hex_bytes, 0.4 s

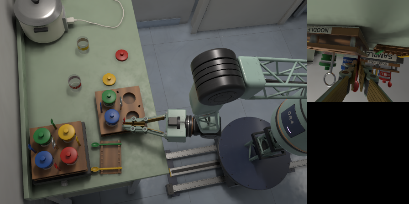R 33 1187 393, -98 20 6, -6 0 -100, 6. Camera 1267, 11 92 39, 99 -12 0

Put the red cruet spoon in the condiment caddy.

81F800807800800800F9A
